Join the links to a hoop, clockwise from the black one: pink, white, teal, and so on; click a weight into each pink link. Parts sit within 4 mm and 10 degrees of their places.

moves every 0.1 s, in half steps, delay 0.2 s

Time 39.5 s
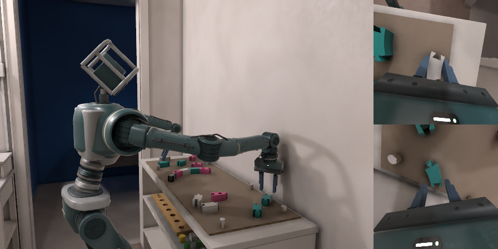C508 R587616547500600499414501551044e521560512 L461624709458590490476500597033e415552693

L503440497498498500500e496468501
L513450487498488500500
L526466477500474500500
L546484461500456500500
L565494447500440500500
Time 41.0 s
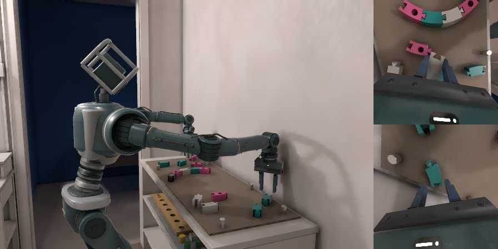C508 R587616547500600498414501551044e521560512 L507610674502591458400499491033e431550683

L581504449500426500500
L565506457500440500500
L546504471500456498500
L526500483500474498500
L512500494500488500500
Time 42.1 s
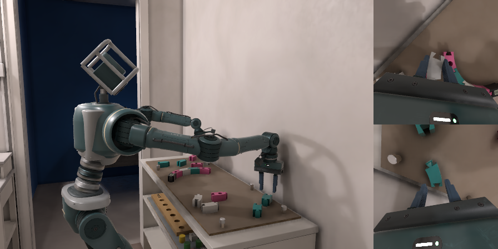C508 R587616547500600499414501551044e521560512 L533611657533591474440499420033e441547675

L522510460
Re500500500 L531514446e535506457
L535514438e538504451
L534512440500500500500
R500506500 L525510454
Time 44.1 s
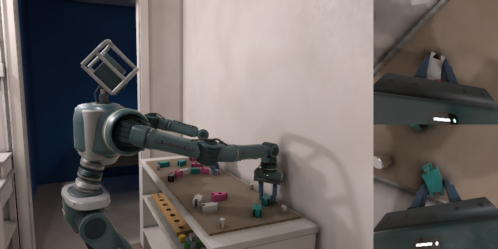C508 R587627547500600498414501551044e521564513 L542624638533591474440499420032e451556660

R500500500500500500500 L500502500500500500500
hold
hold
hold
R500496500 L500496500
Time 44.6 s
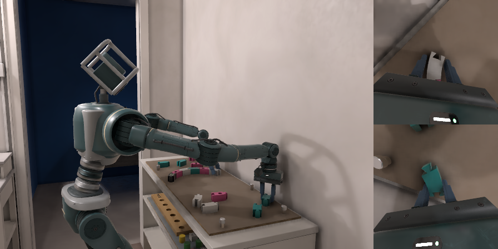C508 R587627547500600499414501551032e521564513 L542624638533591474440499420044e451556660

R500480500 L500484500
R500462498 L500470500
R498442498 L500456500
R498432500500498500500 L498450500500502500500
R495444505500490500500 L494456501500508500500
R490462510500482500500 L488472506502516502500e499480506
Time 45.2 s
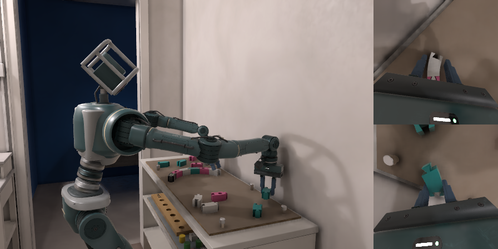C508 R587617547500600499414501551032e521561511 L542617638533591474440499420044e451552661

R484482517500472500500 L484486509503526505500
R478496524500460500500 L477496511505538505500
R472502533500444500500 L468502515507550506500
R464500539500432500500 L460504522509560506500
R459500546500420500500 L458502523511566507500
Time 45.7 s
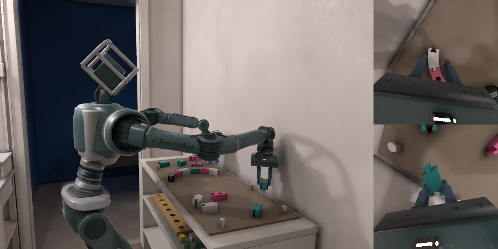C508 R583610552501600499404501526032e521558509 L538612640523592470423499437044e450549662

R455500553500412500500 L459502528511570505500
R454500557500406500500 L461500528512572503500
R456500560500402500500 L462502530514574501500e502490492
R458500560500402500500 L466500533515574499500
R459500560500402500500 L470500534513572497500
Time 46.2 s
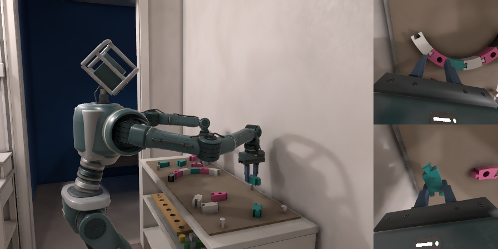C508 R572610565501600500414501449032e521559509 L527612647501596472400499495044e451551660

R461500563500400500500 L471502536511572496500
R465498564500402500500 L475502537512572494500
R469498565502402500500 L479504536512572492500
R471500565502402500500 L483506537510572492500
R475500566500400498500 L485508540508574492500e482490525
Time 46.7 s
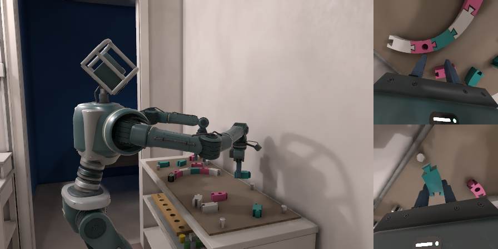C508 R561610582500600500488500401032e522559517 L519613657491599487419500558044e450548663

R478500569500400498500 L487508538507572489500e476486532
R482498570500402500500 L490508537507566489500e479488530
R484500570500402500500 L492508533504560491500
R488498571500402498500 L496504526502550492500
R490502572500400498500 L496504519501540494500
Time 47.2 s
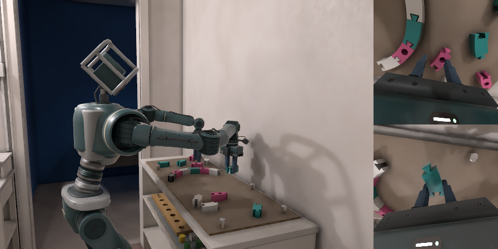C508 R555610601499600500571500430032e523559531 L516615667495600499470500595044e445546670

R492506570500404498500 L497500514501526496500
R495510569500408500500 L498500508500514498500
R496512561500418500500 L499500504500506498500
R496512552502432498500
R497508540502446498500
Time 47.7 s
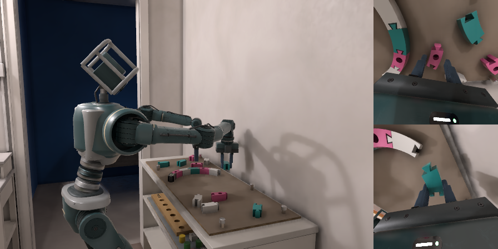C508 R553612619500600499600501510032e519557551 L515615671499600500497500600044e441546674

R499504531500458498500
R499502522500470500500
R499500514500482500500
R501500506500492500500
hold
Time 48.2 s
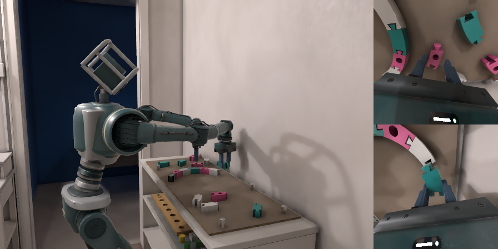C508 R552614628500600499587500549032e514556563 L515615671500600500497500600044e441546675

hold
hold
R501516496 L500506498
R499530496498500500500 L500510498
R498528498 L500518500
R500518500 L500522500
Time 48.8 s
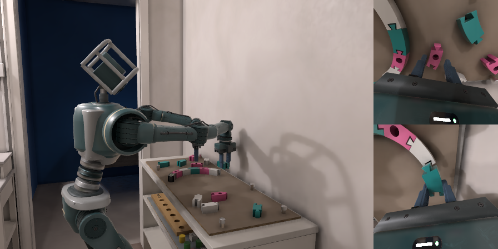C508 R552615628500600499586500551032e513556564 L515616671500600500497500600044e441546675

R500516500 L498526500
R500522502 L500526500
R500526502 L500526502
R500528502 L500524500
R500524502 L500518500
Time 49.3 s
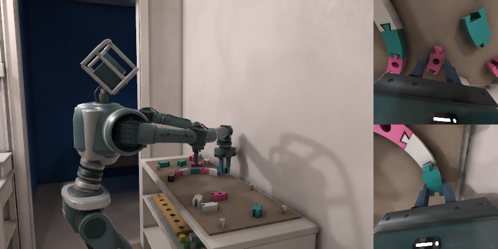C508 R552621628500600499586500551032e512559565 L515621671500600500497500600044e441550674

R500518502 L500512500
hold
R500504500
L500500500
hold
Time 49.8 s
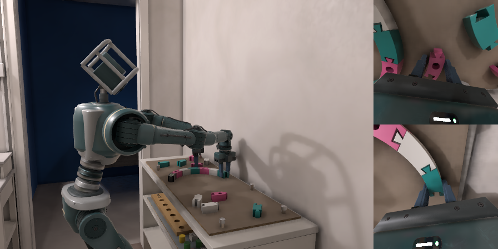C508 R552626628500600498586500551032e511562567 L515626671500600500497500600044e442552674

R500498500500500500512 L500500500500500500478
hold
hold
hold
R500498500 L500498500
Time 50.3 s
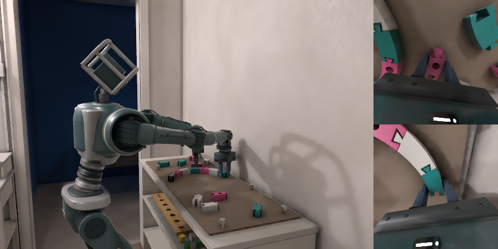C508 R552626628501600499586500551042e511562567 L515626671500600500497500600033e442552674

R500486500 L500482500
R500468500 L500464500
R498450498 L500444500
R495442495 L500436500500504500500e497462503
R487450485502504500500 L502444500500512500500e500464500
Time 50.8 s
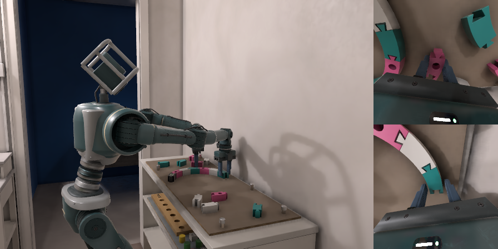C508 R552623628501600499586500551044e512560566 L515622671500600500497500600032e441550674

R474468469505508503500 L503464503500520502500
R458486449507512504500 L507482506500530502500
R443496434509514506500 L509494506500538500500
R432500421511518507500 L510500509500546498500
R424500413513522507500 L510500510500554500500
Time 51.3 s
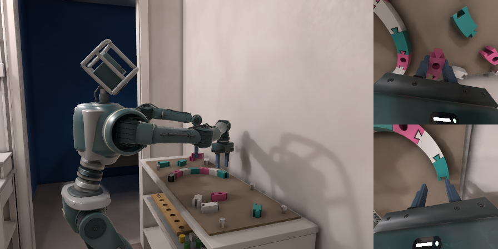C508 R546613622500600502589499546044e519557551 L516610672499600500512500599032e442544674

R419502407513522507500 L512498511500558500500
R417500405513522505500 L512498509500560500500
R424500413513520505500 L510498509500554498500
R432502423511520505500 L510500510500548498500
R447502443507514504500 L508500508500536500500
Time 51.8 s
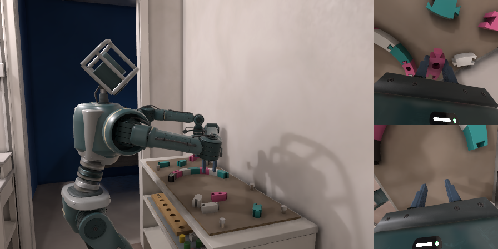C508 R527612599497599515596499529044e522562517 L519610674499600500557501582032e444546671

R467502464505508503500 L505500503502524500500
R486502482503504503500 L502500502502512500500
R495500493 L500500502500504500500
hold
hold
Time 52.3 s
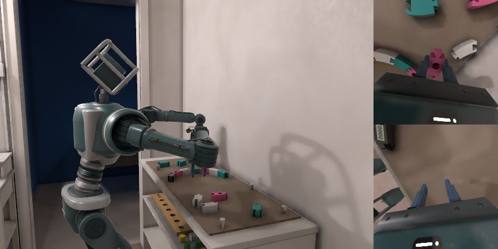C508 R515612586497597522598499518044e517562498 L520610676499600500578500562032e446547669

hold
B500500495
B500500482
B500500465
B500500450
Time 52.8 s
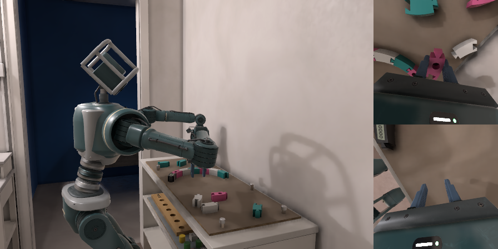C508 R515612585496597522599500517044e517562498 L521610675500600500579500561032e446547669

B500500440
B500500433
B500500430
B500500432
B500500437
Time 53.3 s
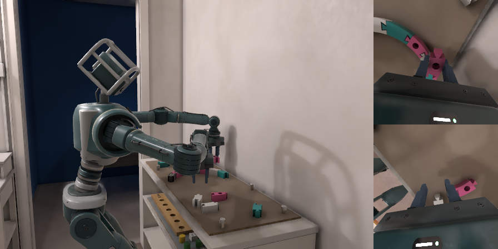C508 R516612561501597523600500496044e502562478 L541610648499600500590501543032e464547659

B500500446
B500500460
B500500476
hold
hold
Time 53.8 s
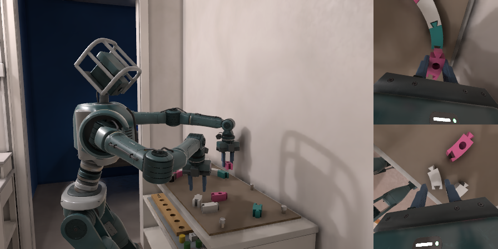C508 R513612539506597522597500477044e480562459 L554610619499600500597501525032e483547644

L500514502 B500500500
R500502500 L498528502
R500518502 L497534503
R501532506 L499532506
R501534504 L501524504
